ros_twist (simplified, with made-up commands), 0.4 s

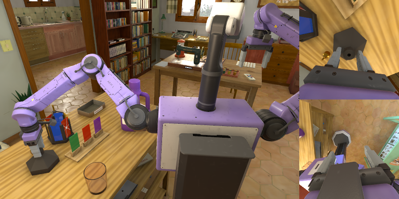R 336 -258 448, 0 0 -100, 0 -100 0, 94. L 73 712 89, 0 0 -100, -95 -31 0, 49. Base. Camera -529 163 706, 88 6 -47, 7 -100 1

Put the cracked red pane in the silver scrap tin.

right_twist: {linear: {x: 0.000, y: 0.000, z: 0.000}, angular: {x: 0.00, y: 0.00, z: 0.00}}
right_gripper: {position: 0.094}
left_twist: {linear: {x: 0.032, y: -0.008, z: 0.163}, angular: {x: -0.05, y: -0.02, z: -0.36}}
left_gripper: {position: 0.020}
cmd_vel: {linear: {x: 0.000, y: 0.000}, angular: {z: 0.000}}
